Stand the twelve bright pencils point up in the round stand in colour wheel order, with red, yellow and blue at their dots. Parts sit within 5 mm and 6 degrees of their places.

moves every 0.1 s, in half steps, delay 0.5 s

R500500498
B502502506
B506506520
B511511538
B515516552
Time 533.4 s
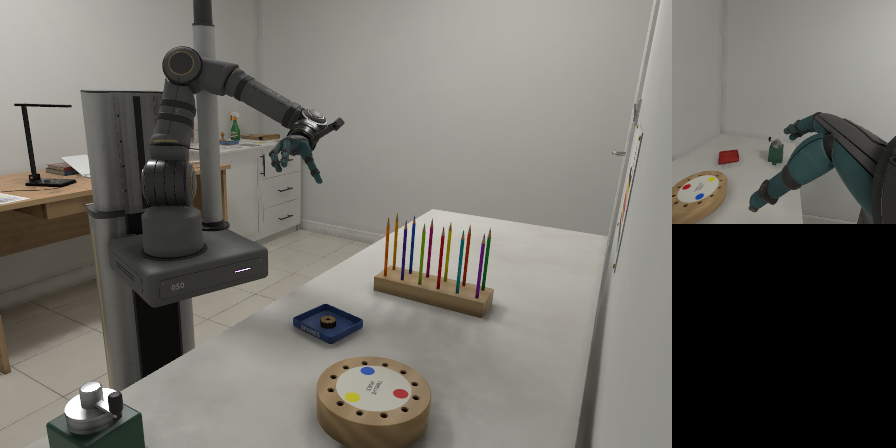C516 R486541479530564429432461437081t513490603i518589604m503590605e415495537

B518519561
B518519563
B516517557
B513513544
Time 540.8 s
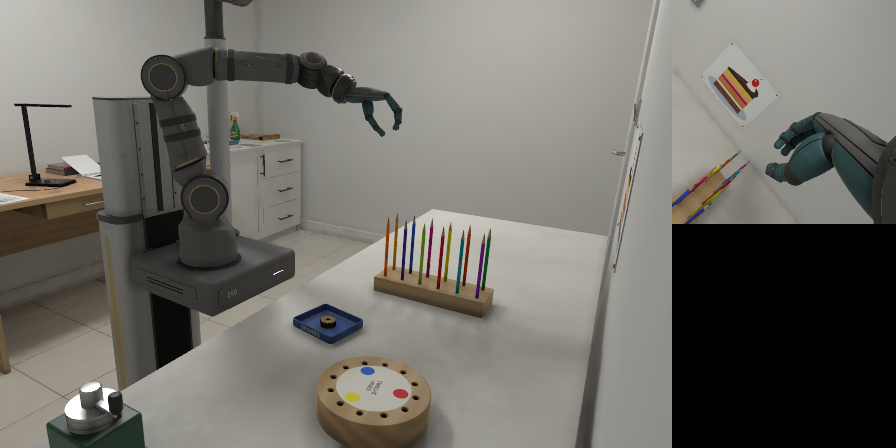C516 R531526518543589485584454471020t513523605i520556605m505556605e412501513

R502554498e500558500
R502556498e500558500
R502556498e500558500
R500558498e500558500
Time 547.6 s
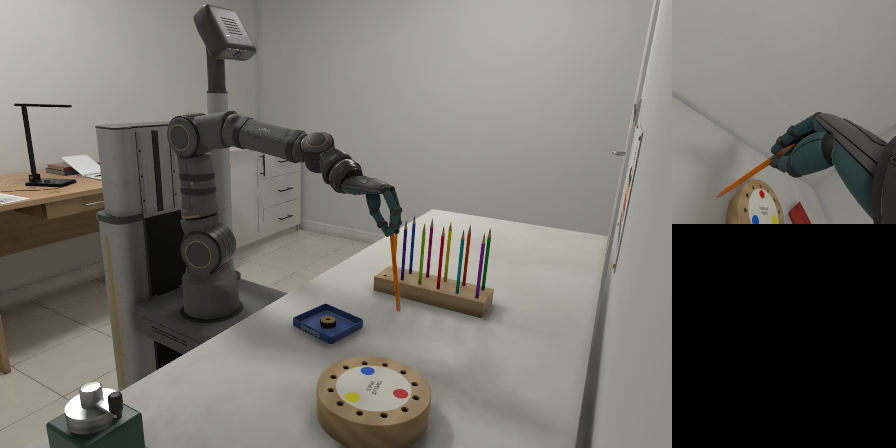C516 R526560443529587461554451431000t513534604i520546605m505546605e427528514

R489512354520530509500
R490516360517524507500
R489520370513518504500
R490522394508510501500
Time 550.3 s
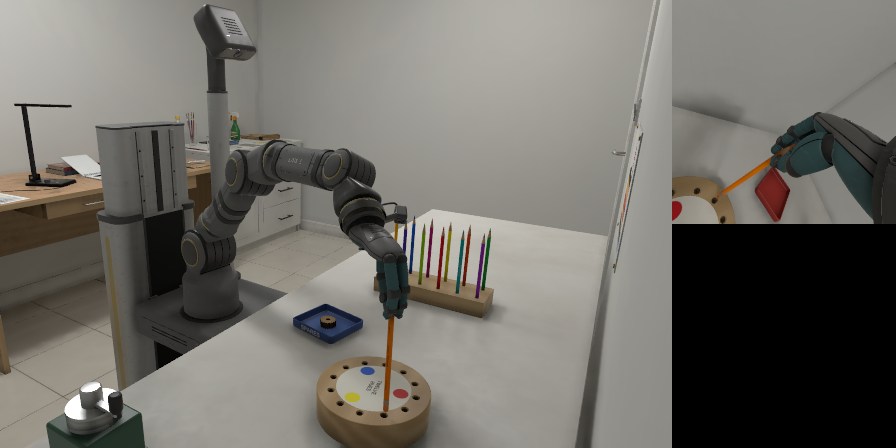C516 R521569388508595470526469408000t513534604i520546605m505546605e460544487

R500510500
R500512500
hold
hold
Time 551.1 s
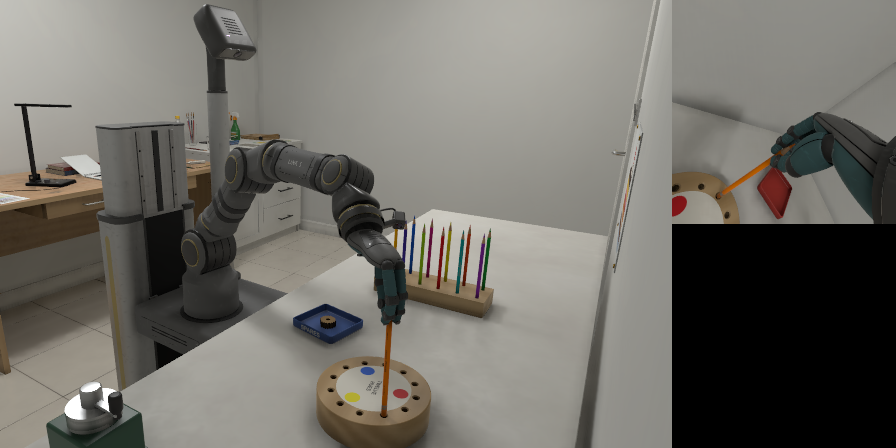C516 R520571389508595470526469408000t513534604i520546605m505546605e460543488

R499542496
R499542494
R499530496
hold
hold
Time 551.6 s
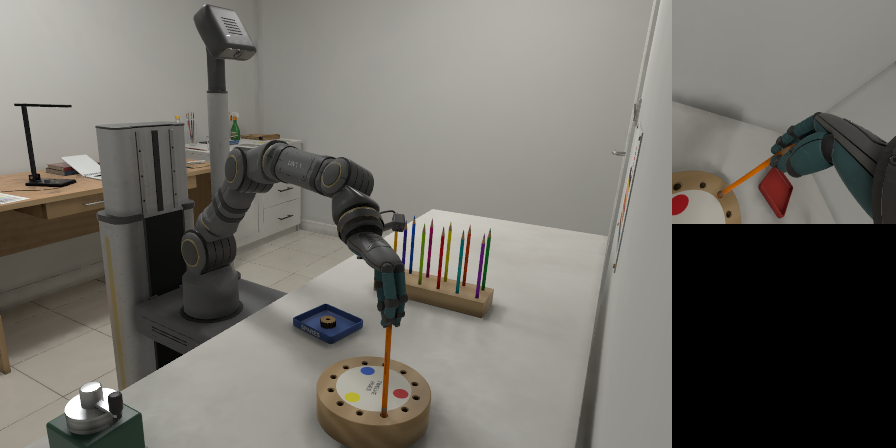C516 R520573389508595470526469408000t513534604i520546605m505546605e460543489

hold
R500500500
hold
hold
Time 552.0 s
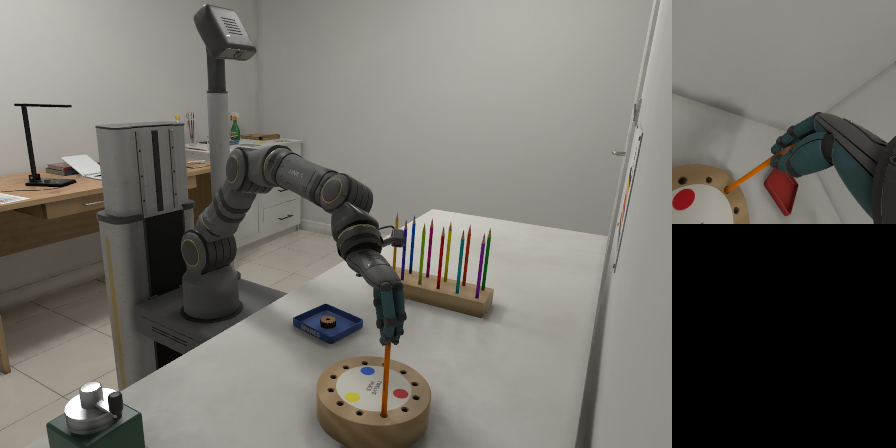C516 R520579388508595470526469408000t513534604i520546605m505546605e460543489

R500500498t500500499i500501500m500501500
R501500494t500494500i500506500m500506500
Rt500490500i500508500m500509500
R503498491i500508500
R501494494i500505500
R501486496i500502500
R498470500
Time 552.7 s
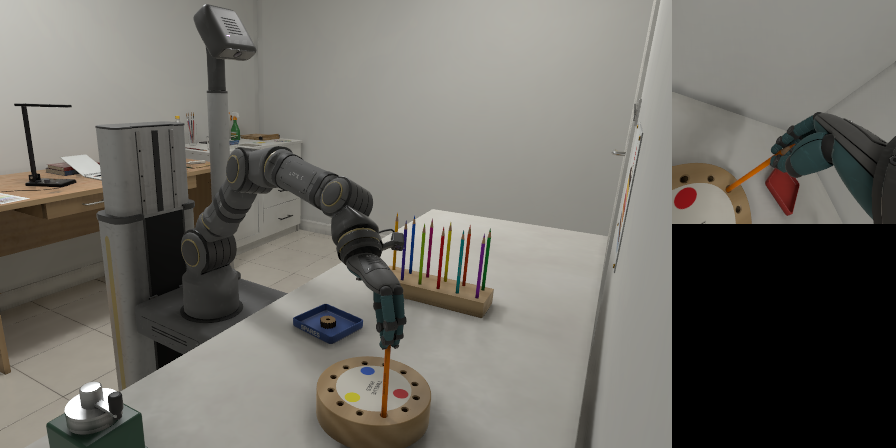C516 R520579388508595470526469408001t513533604i520547605m505547605e460543489

R499450506
R501428526
R507416552500498500500
R511418587496492499500
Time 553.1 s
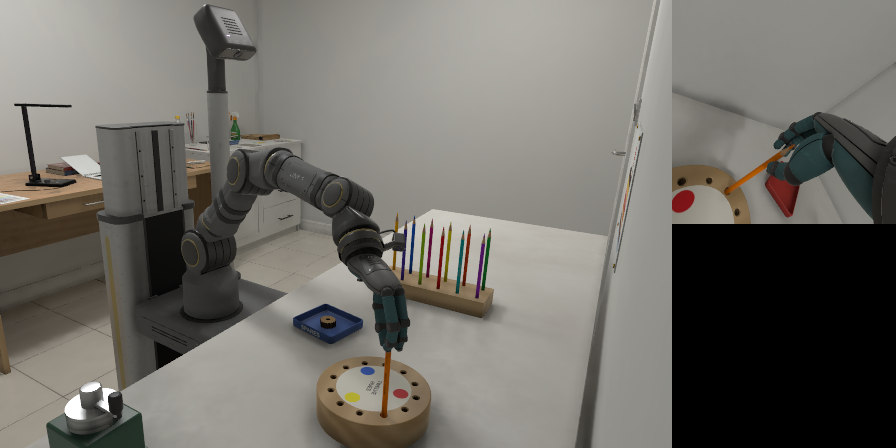C516 R521579387508595470526469408019t513524604i520556605m505555605e461544488

R514432615493486497500
R518448635489478494500
R517462643486472492500
R518472649486468490500
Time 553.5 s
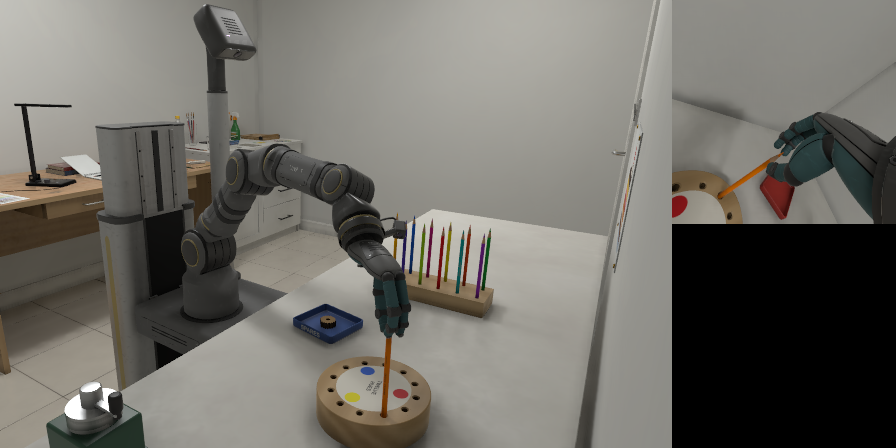C516 R521571389508595470526469408019t513524604i520556605m505555605e459542489

R518480651486466490500
R518484651488462492500
R518488651491460494500
R518490649493458493500
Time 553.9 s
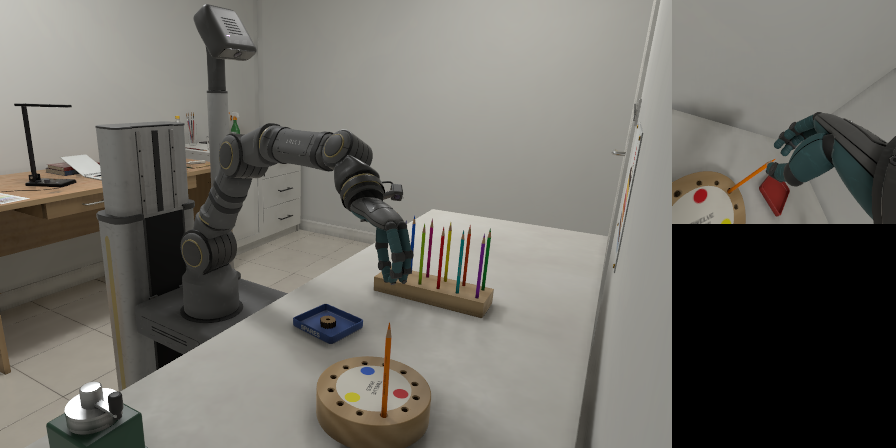C516 R523560407512593467532464412019t513524604i520556605m505555605e450533502

R518494651495458495500
R518496651495456495500
R518498651497456494500
R518498649497456494500
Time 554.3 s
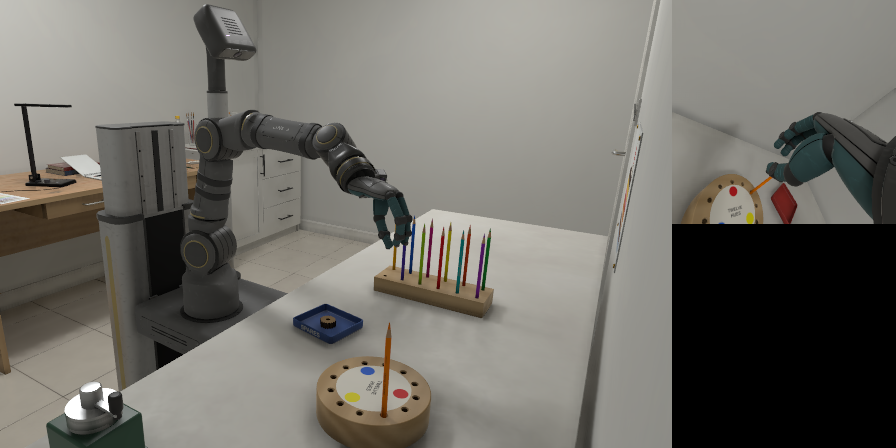C516 R526557431524590463546456423019t513524604i520556605m505555605e434529512

R520500649497456496500
R520502647498458498500
R522504648500458500500
R522506646501460504500
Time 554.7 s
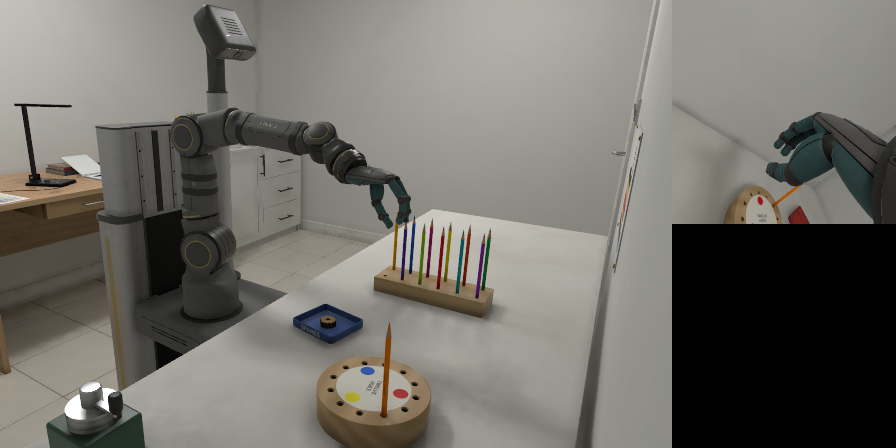C516 R529555455535587466560451437019t513524604i520556605m505555605e421529516

R522508646501462506500
R522510646501466508500
R522514646501470508500
R521520643501476506500
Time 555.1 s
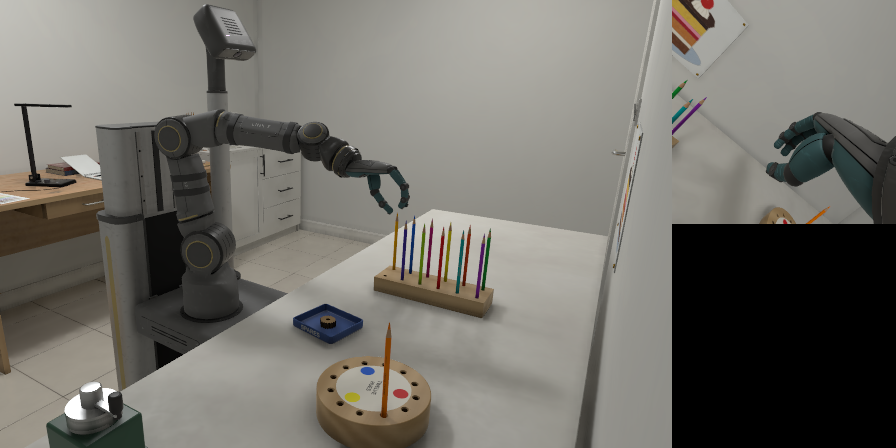C516 R532555479544586474572449454019t513524604i520556605m505555605e414530517

R522526634501482504500e527494501
R517532607
R511536575502494502500
R507532541
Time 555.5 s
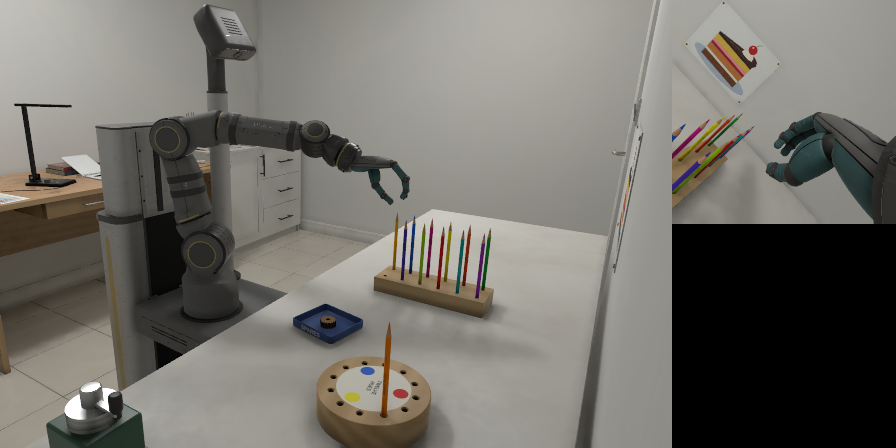C516 R536557503546587483582451469019t513524604i520556605m505555605e414530517

R503528518
R501518504
R500512500
hold
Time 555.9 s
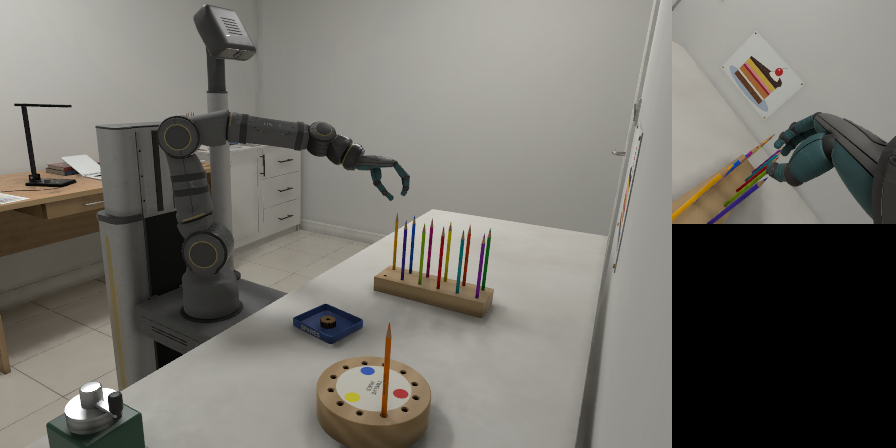C516 R539561523545588487585453477019t513524604i520556605m505555605e418529517

hold
hold
hold
hold
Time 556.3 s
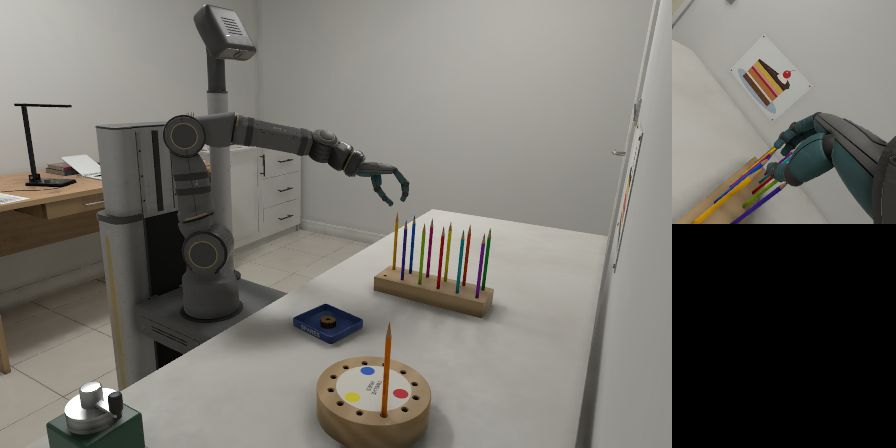C516 R539565527545588488585453477019t513524604i520556605m505555605e419529518

hold
hold
R501500496
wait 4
R499514496t500504500i500496500m500496500
R501532496
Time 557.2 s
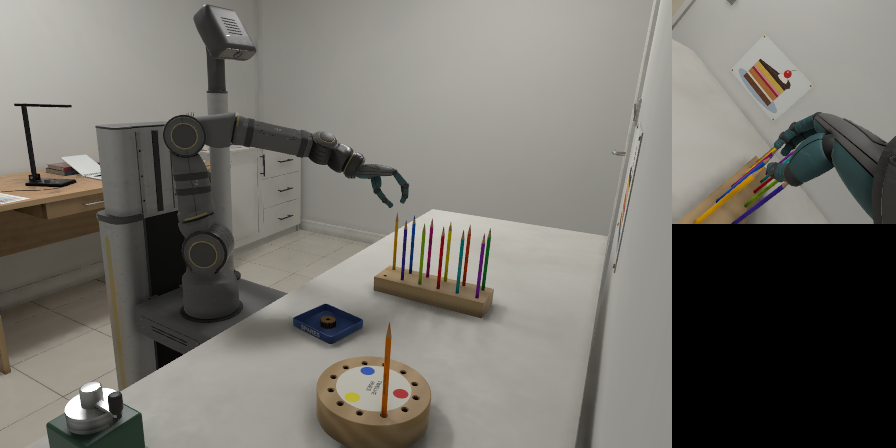C516 R539566527545588488586453477019t513524604i520556605m505555605e419529518

R501550496i500496500m500496500
R501560496t500503500i500495500m500496500
R500558498m500496500
R500548498t500503500i500496500m500496500
R500532498t500503500
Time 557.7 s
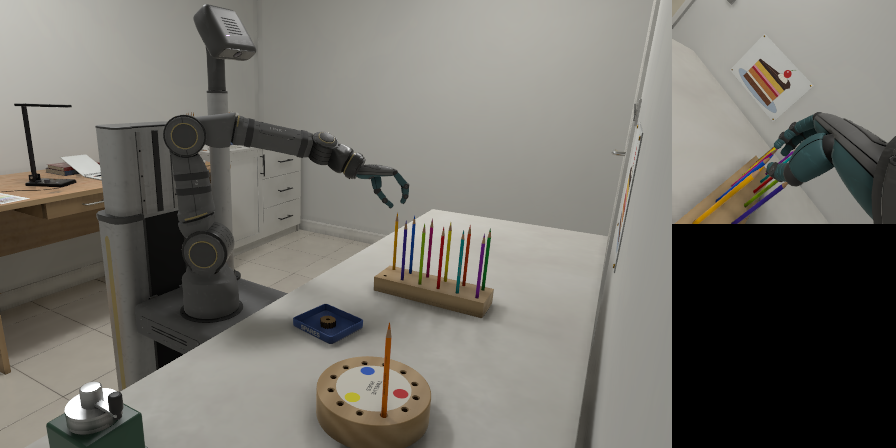C516 R539567527545588488586453477016t513525604i520554605m505554605e419529518

Rt500499500i500499500m501500500
Rt499500500m500499500
Rt500501500i499499500
Rt500501500
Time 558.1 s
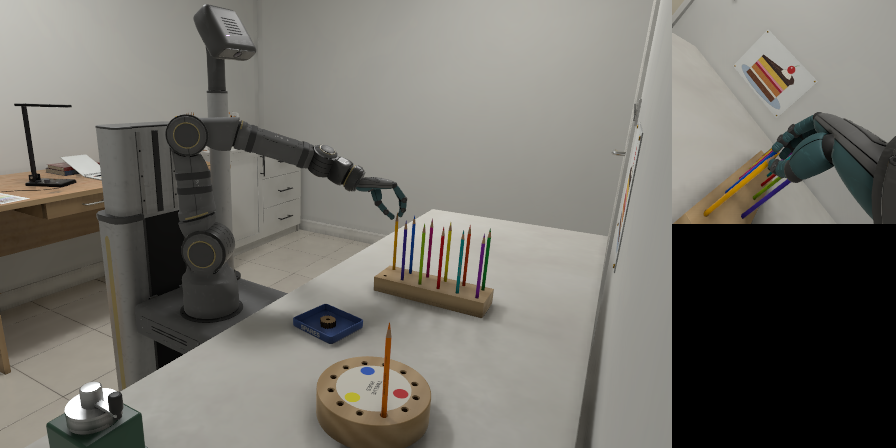C516 R539575526545588488585453477007t513529604i520549605m505549605e420529520

hold
Rt500503499i500498499m500499499
Rt500505499i500497499m500498499
hold
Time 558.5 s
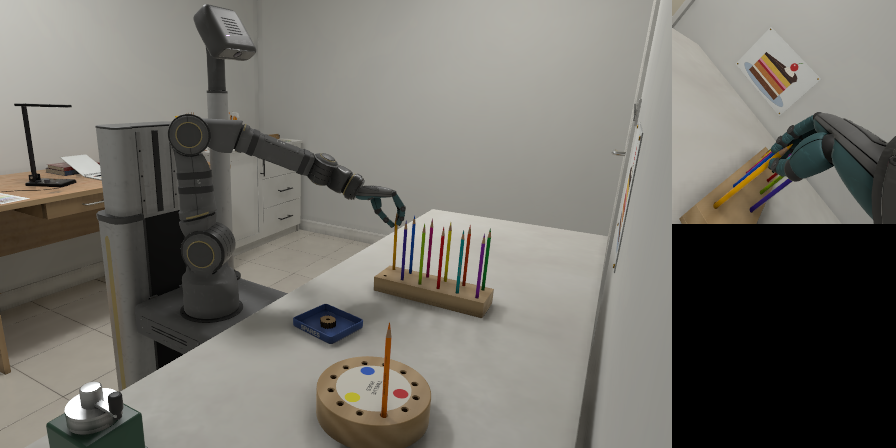C516 R539578526545588488586453477005t513529604i520547605m506547605e421529520

Rm500498499
Ri499497499
Rt501504499m500497499
hold
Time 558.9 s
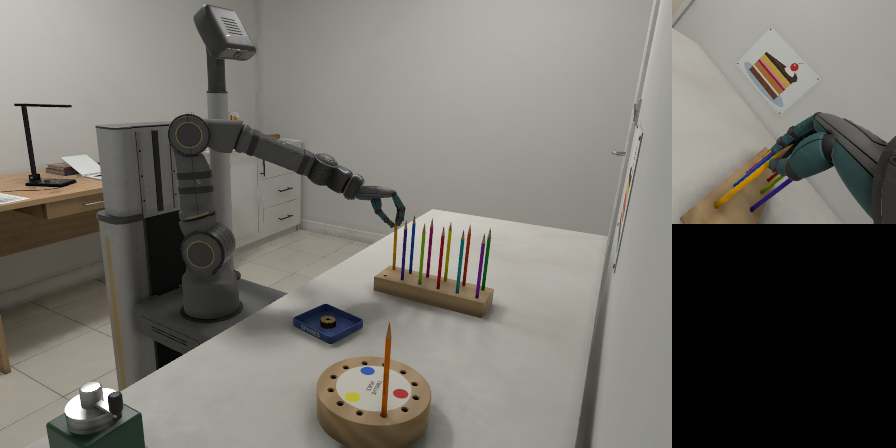C516 R539578526545588488586453477003t513531604i520546605m505546605e421529520

hold
R503486495502500512500
R505472495506502521500t500503499
R505456495508500531500
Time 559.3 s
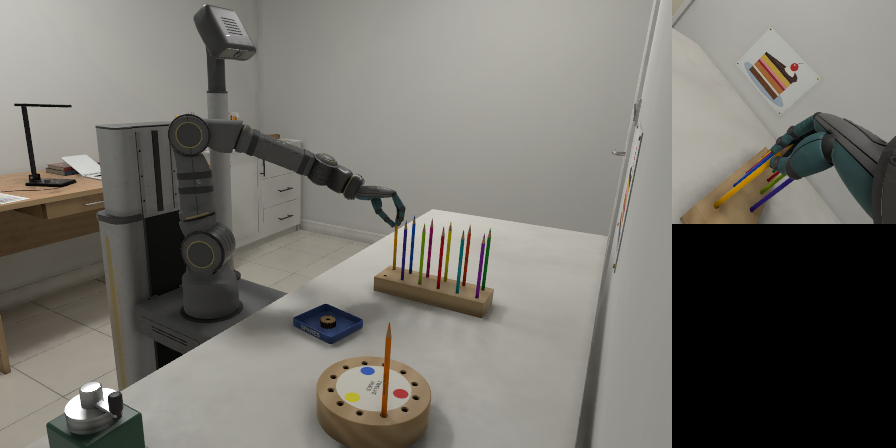C516 R539578526545588488586453477001t513532604i520546605m505546605e421529520

R506446497510500535500m500499500
R502444500509498529500
R500448502506498521500
R500464502
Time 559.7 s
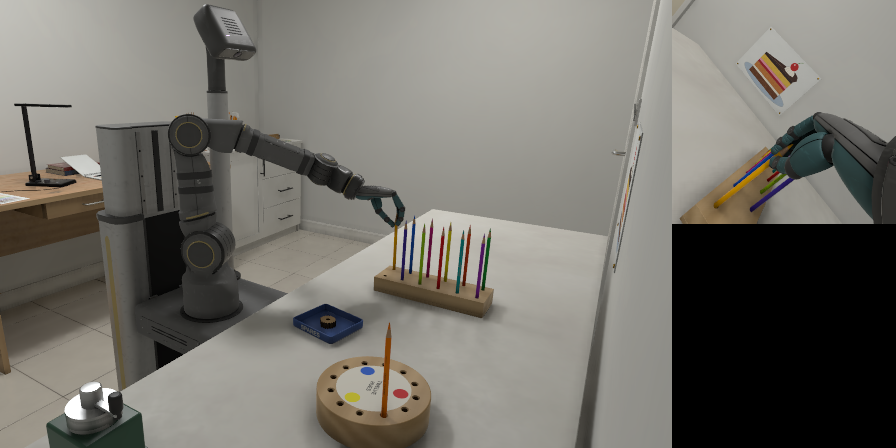C516 R540577526541590489587457476001t513532604i520546605m505545605e422529519

R500478500
hold
hold
hold
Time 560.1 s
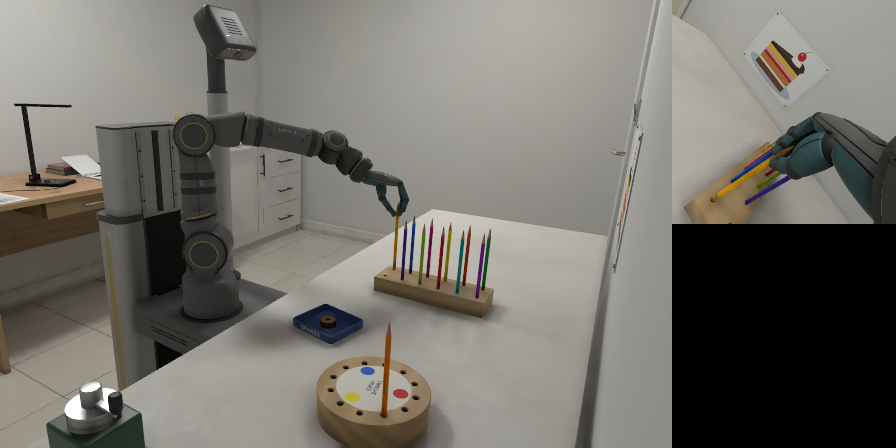C516 R540570526527596493593472475001t513532604i520545605m505545605e426528517

hold
R498498486
R495494472
R488490445499504496500
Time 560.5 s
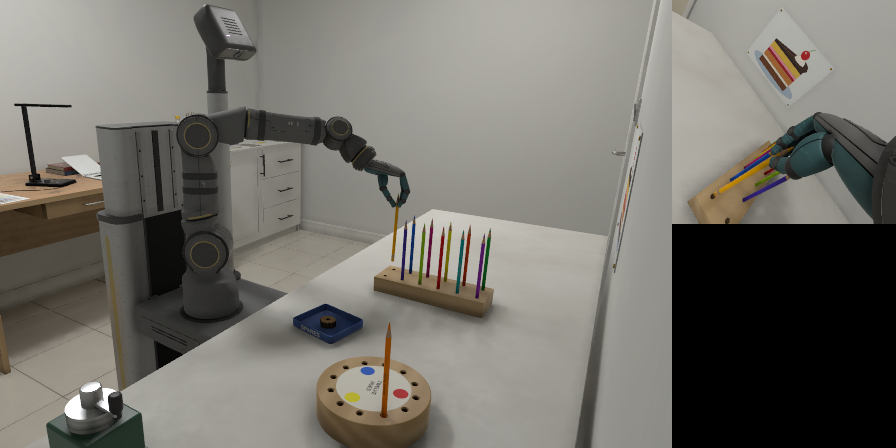C516 R540566526524597493594475475001t513532604i520545605m505545605e426528517

R484484420499508494500
R477482392496514489500
R472482375493522483500
R468482365490526479500
R468482362488530478500
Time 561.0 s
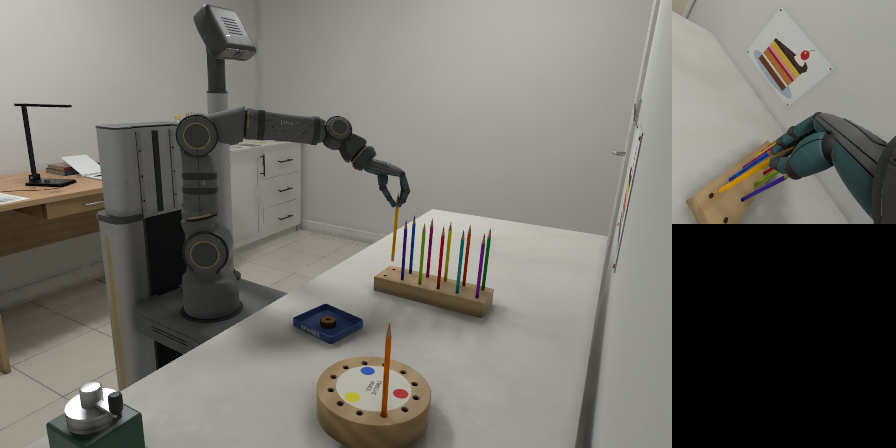C516 R539566524524597493594475475001t513532604i520545605m505545605e425528517

R467484360488534480500
R467486360489536482500
R469490361489540486500
R469492361490542490500
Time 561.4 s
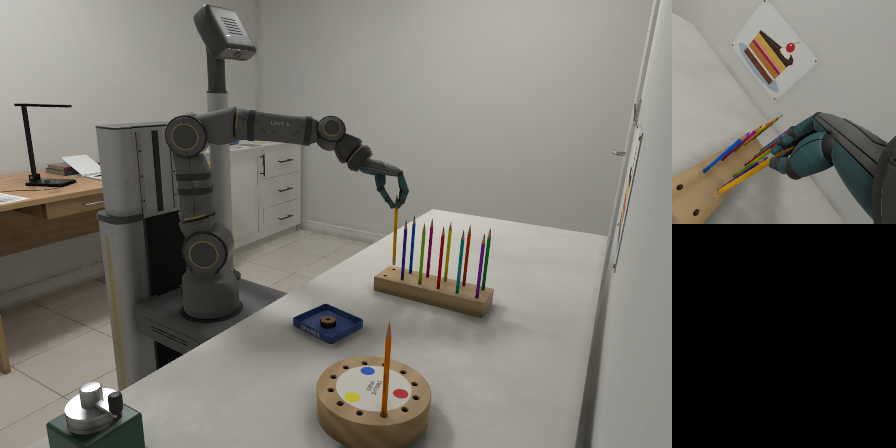C516 R536563508530595489589468468001t513532604i520545605m505545605e418529516

R471494359493542495500
R471494359496544499500
R473496357498544498500
R473498359498544500500
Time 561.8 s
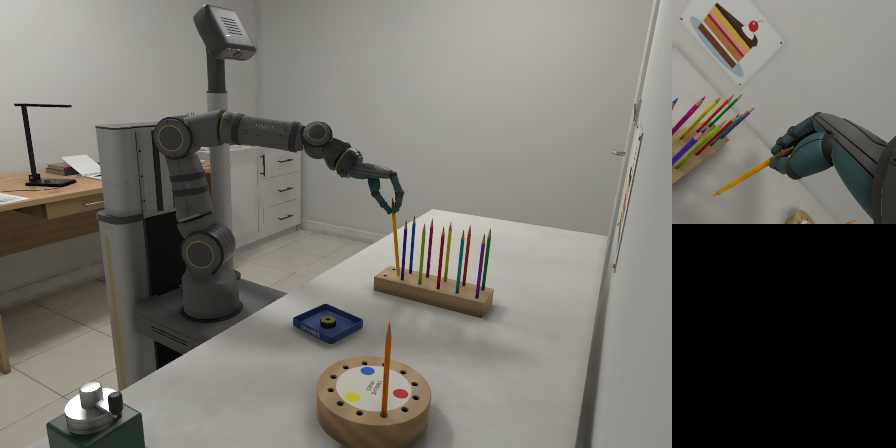C516 R531561486537590477578457455001t513532604i520545605m505545605e415530519

R473500357498544500500
R473500359500542502500
R473502357503542506500
R473504357509540506500
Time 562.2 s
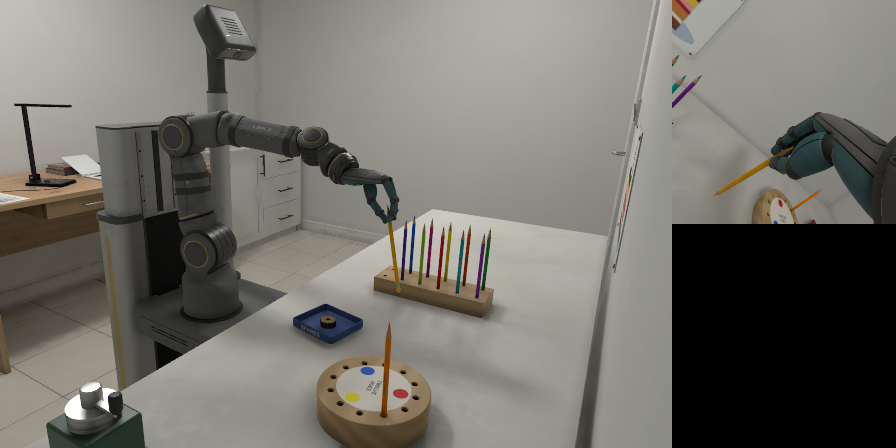C516 R527560463533588466565453440001t513532604i520545605m505545605e420529520

R472508355514540508500
R474510354518536509500
R474512354520534509500
R473514357520530509500
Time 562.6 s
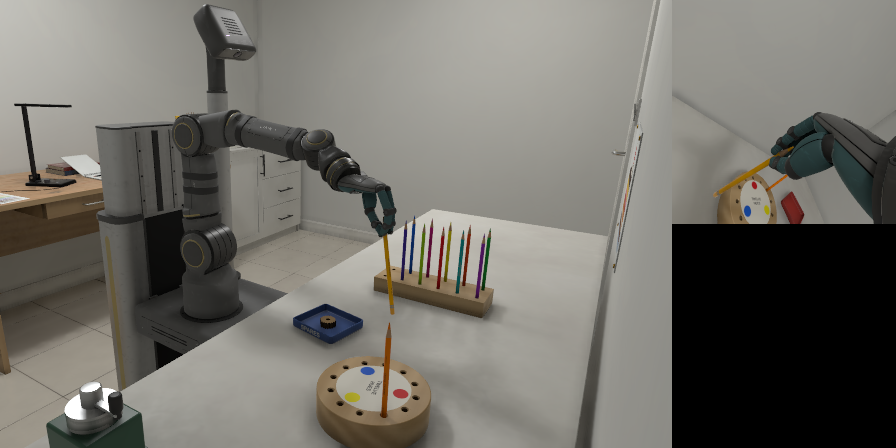C516 R522559441524588459549453427001t513532604i520545605m505545605e429528515

R474518362517524505500
R476520372513518504500
R480522396
R484524422502506500500
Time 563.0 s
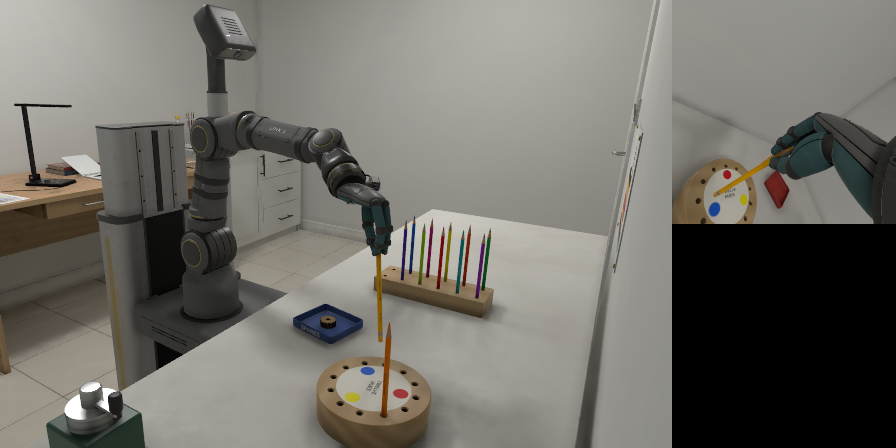C516 R518561418511592463534461414001t513532604i520545605m505545605e443531505

R490522453
R494520477
R499514492
R500510498
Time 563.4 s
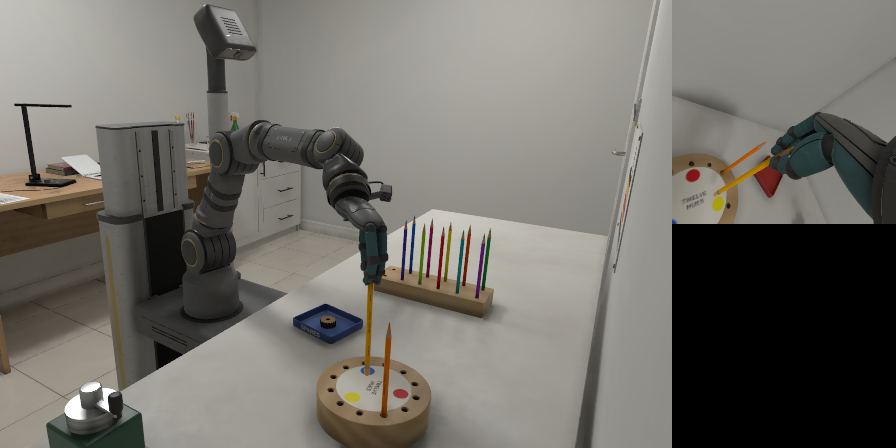C516 R514564397503596471524471407001t513532604i520545605m505545605e453538491

hold
hold
hold
hold
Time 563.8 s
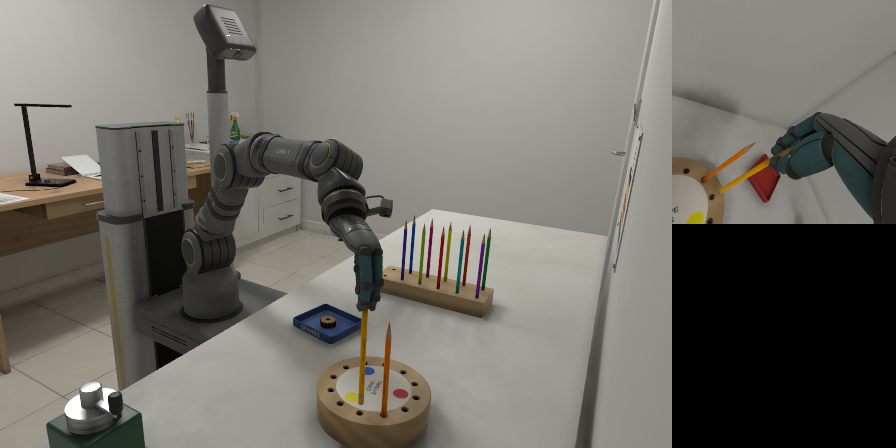C516 R512567389503596471522472407001t513532604i520545605m505545605e455540488

hold
R500500500
R500500502
hold
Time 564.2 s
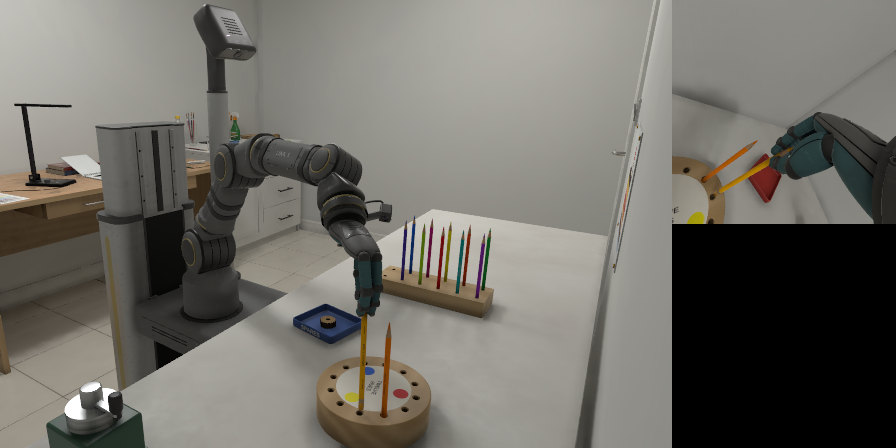C516 R512568389503596471522471407001t513532604i520545605m505545605e454540488

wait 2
R498502500
R496506501
R496508501
R498510500
R500512500
R500512500
hold
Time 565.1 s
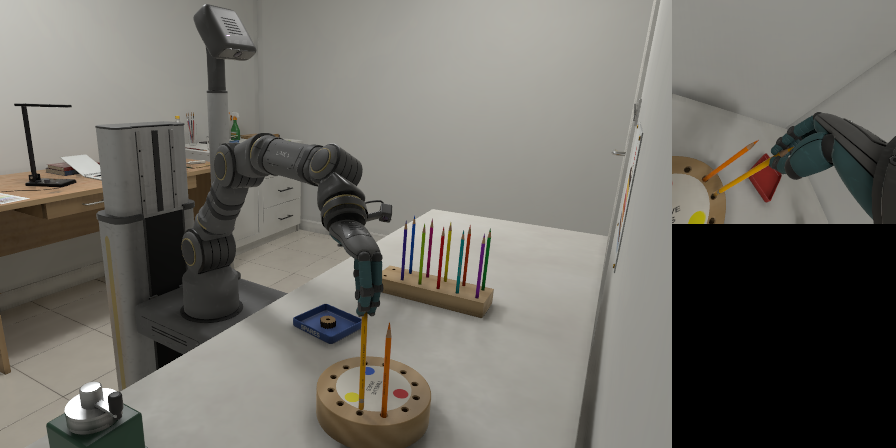C516 R512569389503596471522471407001t513532604i520545605m505545605e454540488

hold
hold
hold
R500516498
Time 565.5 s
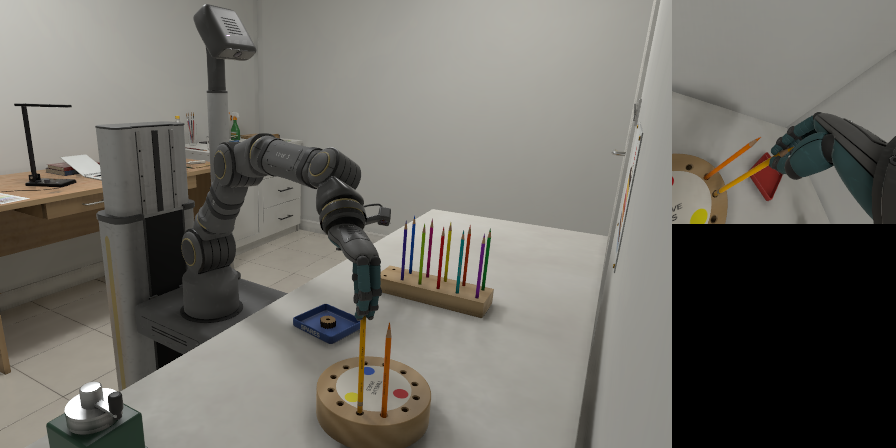C516 R512570390503596471522471407001t513532604i520545605m505545605e454540489

R500532498
R500544498
R500542498
R500530498
hold
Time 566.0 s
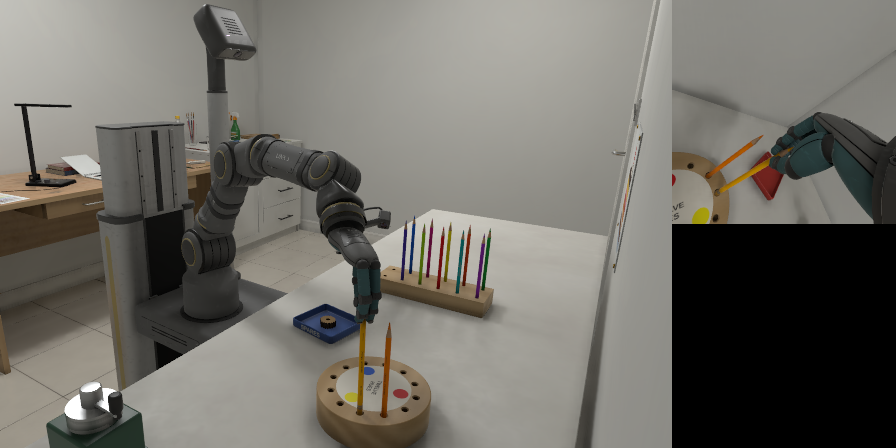C516 R512571390503596471522471407001t513532604i520545605m505545605e454540489

hold
hold
hold
R500500498t500501500i500499500
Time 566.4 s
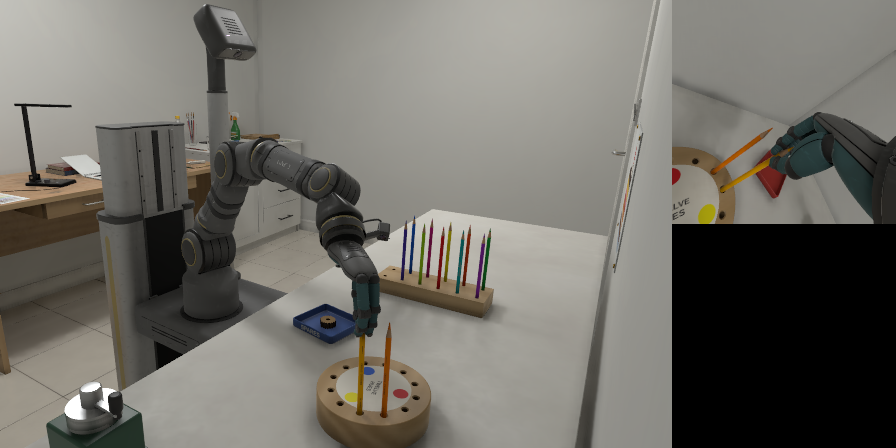C516 R512577389503596471522471407001t513532604i520545605m505545605e454540489

R501500494t500497500i500504500m500504500
R501500492t500493500i501508500m500509500
R503500491t500492500i501509500m500510500
R501494494i500507500
R502486498
R500470500
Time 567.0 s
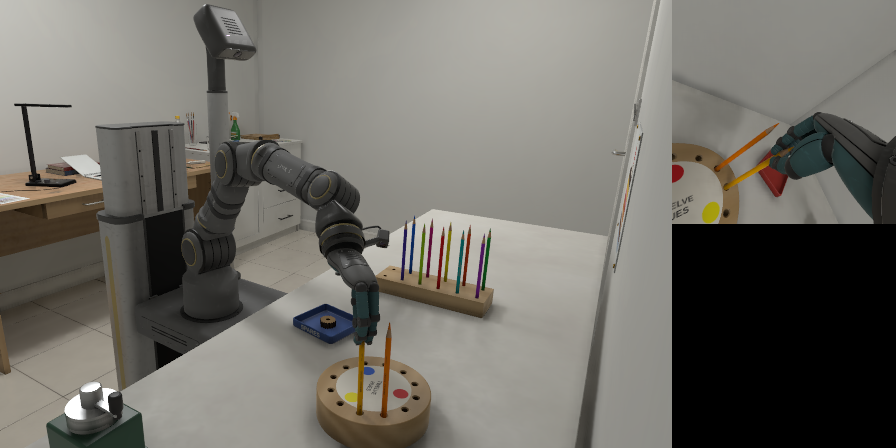C516 R512578389503596471522471407002t513531604i520546605m505546605e455540489

R499450508
R505430526
R511418549498496500500
R520422582495490497500
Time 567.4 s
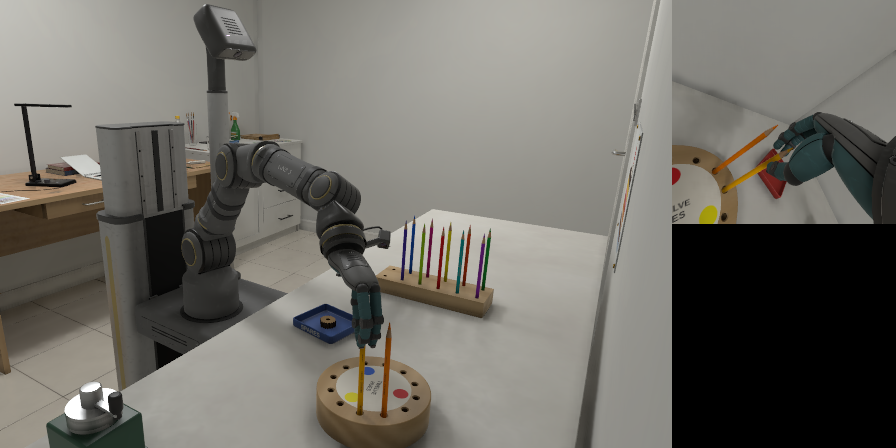C516 R512578388503596471522471407019t513524604i520555605m506556605e455541488

R525434609491484495500
R529452631486476492500
R533464640482472491500
R534474644482466491500
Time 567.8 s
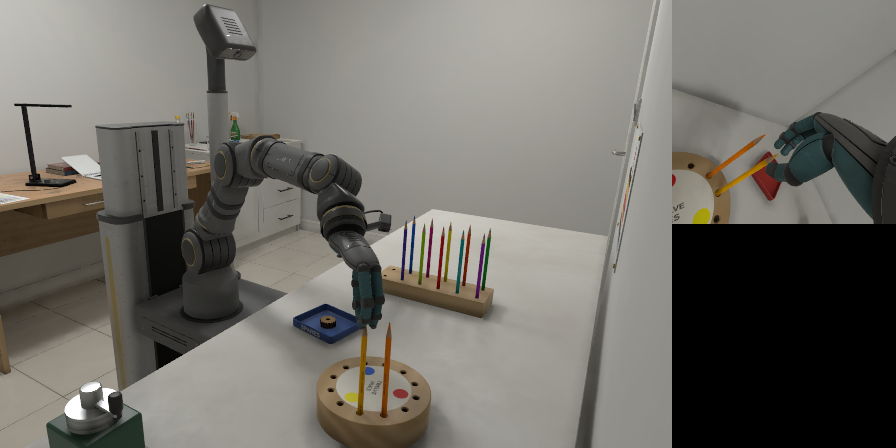C516 R513567393503596471523471407020t513523604i520556605m506556605e454539490

R534480646484464491500
R532486645488460490500
R534490644490460490500
R534494644492458491500
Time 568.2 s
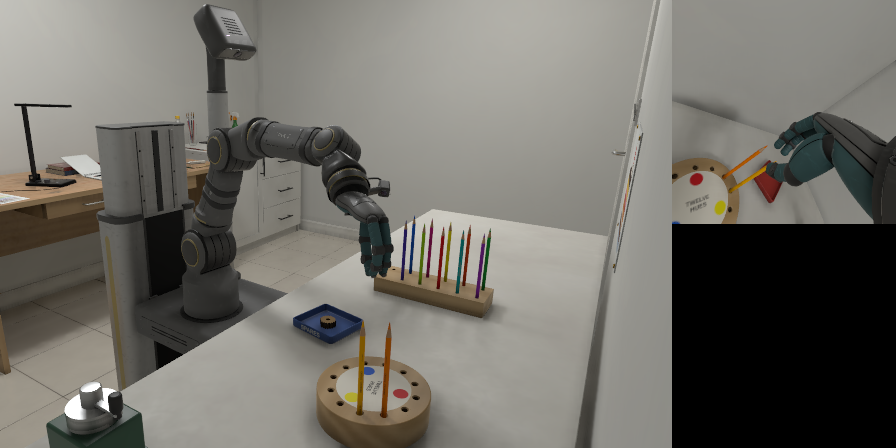C516 R517559410510593465531464412020t513523604i520556605m506556605e446532502

R534496644495456493500
R534498644495456493500
R533498642495456493500
R535500644497458494500
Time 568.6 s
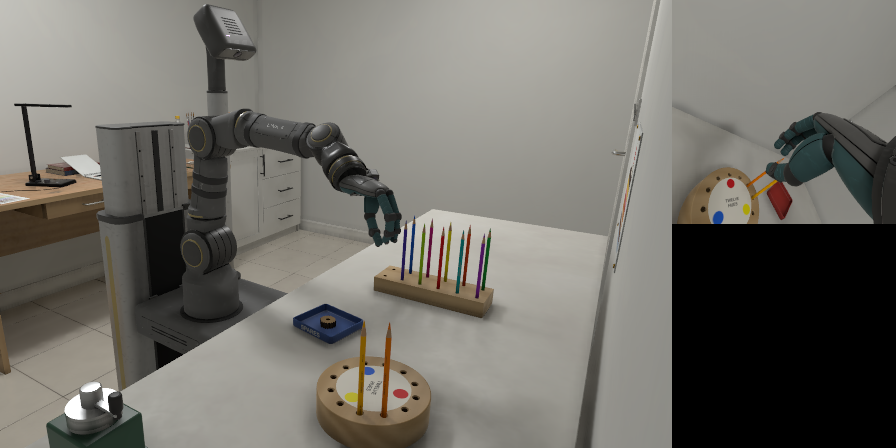C516 R523556433523589461545455423020t513523604i520556605m506556605e433528513

R535502642500458498500
R537506642500460502500
R537506642503462504500
R537510642503464506500
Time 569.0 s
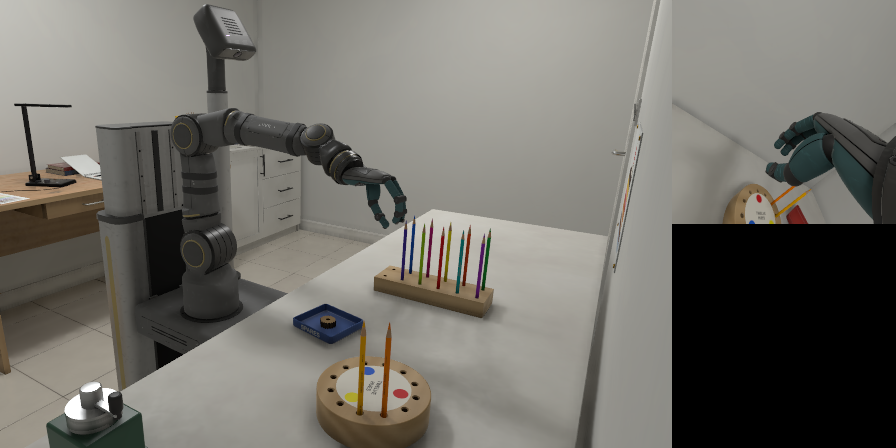C516 R528556456535586464560450438020t513523604i520556605m506556605e423529519

R537512640503468508500
R536520636503474508500e513498492
R534526626503482506500e519496495
R528532601503488504500
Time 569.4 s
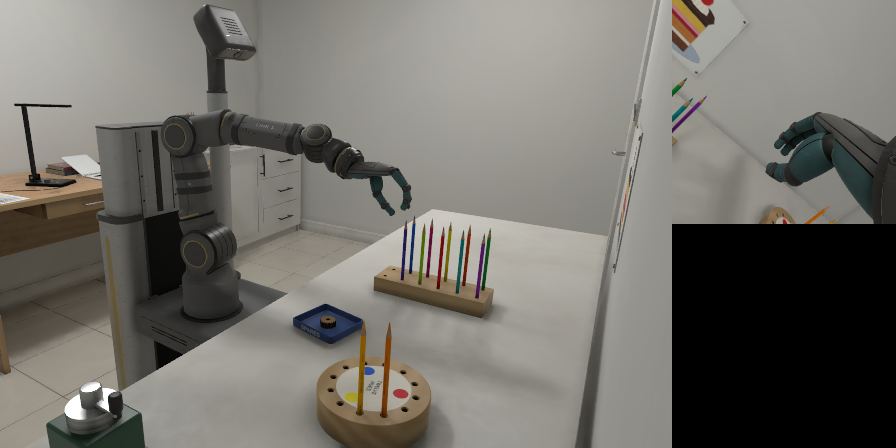C516 R534556479543586472572449453020t513523604i520556605m506556605e418529521

R518534570
R511532541
R505526517
R503518506
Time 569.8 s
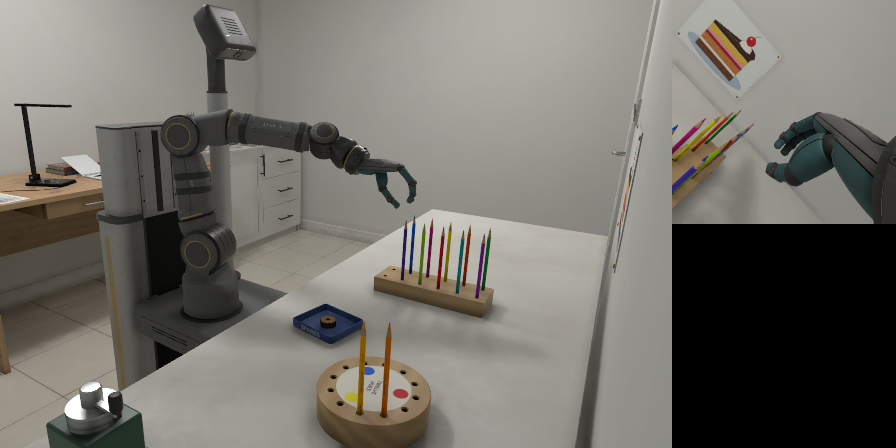C516 R540559501543588480580452464020t513523604i520556605m506556605e419529520

R500512498
R500506498
hold
hold
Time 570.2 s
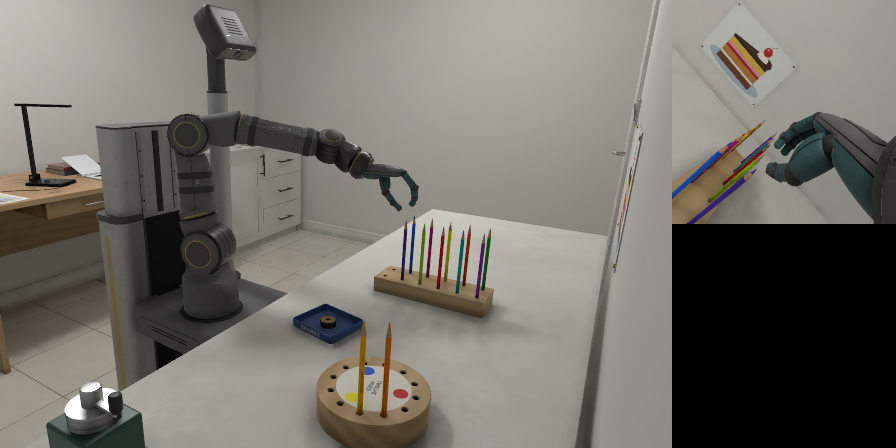C516 R542564511543588481581453466020t513523604i520556605m506556605e422529520

R500516500t500502500i500499500m500498500
R500534500t500504500i500496500m500496500
R500552500m500496500
R500560498t500503500i500496500m500495500
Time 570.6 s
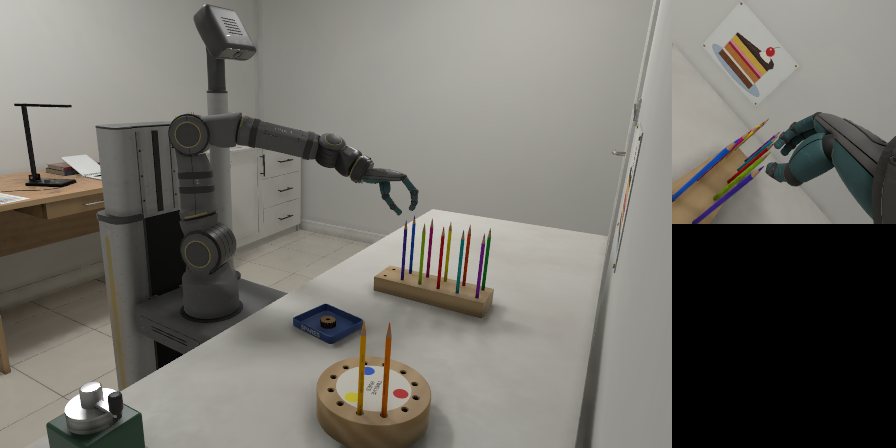C516 R542566511543588482581453465020t513523604i520556605m506556605e422529521

R500558498t500503500i500496500m500495500
R500550498t500503500i500496500m500495500
R500534498t499503500i500496500
Ri500499500m499500500
R500506498t500501500m500499500
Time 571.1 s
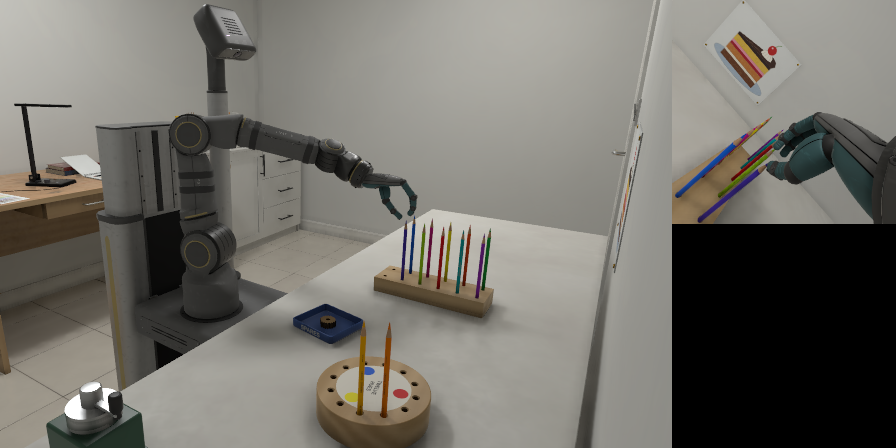C516 R542571511543588482581453465013t513527604i520552605m505552605e422529521

Ri500499500
Ri500499500
Rt500501500
Rm500499500
